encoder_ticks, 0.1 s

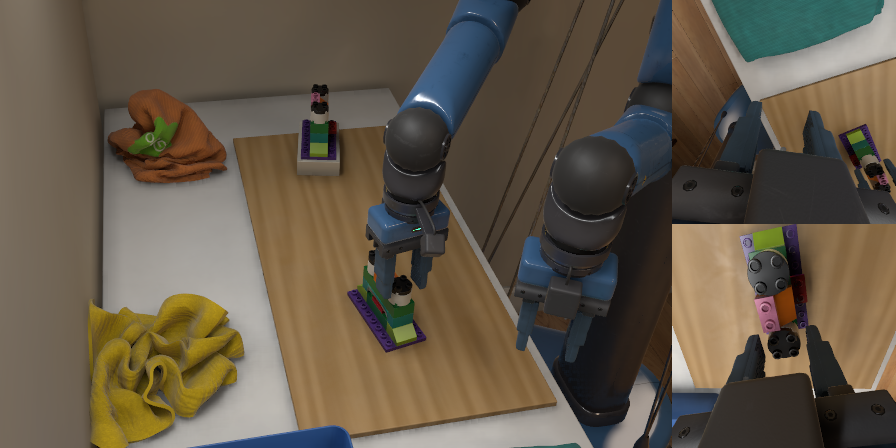R joints -53 34 47 0 -81 131, 405 216 106, 0 0 -100, -98 -20 0, 43. L joints 43 -7 117 0 -110 17, 302 423 181, 0 0 -100, 87 -50 0, 43. Torso joints 782. Base. Camera 693 989 825, -19 -77 -61, -98 22 4
1445,2434,2585,2048,1124,3541,43,2539,1969,3378,2049,794,2243,43,782,0,0,2048

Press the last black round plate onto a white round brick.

1445,2436,2581,2048,1126,3541,43,2539,1969,3376,2049,795,2243,43,782,0,0,2048
